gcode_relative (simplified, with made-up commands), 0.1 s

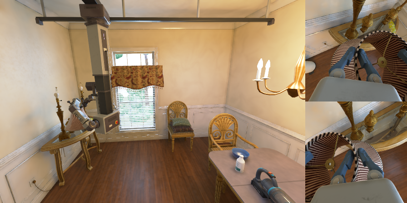R 537 -76 513, 76 12 -63, 17 -99 2, 8. L 542 69 514, 75 -18 -64, -24 -97 -2, 4. Base. Camera -1087 1175 1006, 36 -90 -24, -93 -37 -2

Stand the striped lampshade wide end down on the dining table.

T1 G91 G1 X0.0 Y0.0 Z0.0 A0.0 B0.0 C0.0 S5.9
T2 G91 G1 X0.0 Y0.0 Z0.0 A0.0 B0.0 C0.0 S0.6
M100 (base) -5.6 -0.8 0.6
